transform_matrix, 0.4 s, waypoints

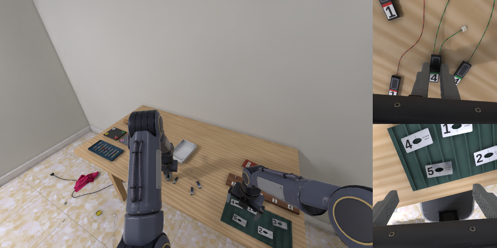R 441 69 921, 0 0 -100, 0 -100 0, 110. L 408 476 824, 0 0 -100, 58 -82 0, 14. Camera 43 57 1601, 63 50 -59, 62 -79 0
right matrix: 1.000 -0.001 -0.002 0.441 -0.001 -1.000 -0.002 0.069 -0.002 0.002 -1.000 0.921; gripper: 0.110
left matrix: 0.817 0.577 -0.001 0.408 0.577 -0.817 -0.001 0.476 -0.002 0.000 -1.000 0.824; gripper: 0.014

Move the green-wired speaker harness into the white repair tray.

right matrix: 1.000 0.000 -0.001 0.441 0.000 -1.000 -0.001 0.068 -0.001 0.001 -1.000 0.921
left matrix: 0.720 0.694 0.000 0.399 0.694 -0.720 -0.001 0.433 -0.001 0.001 -1.000 0.966; gripper: 0.011
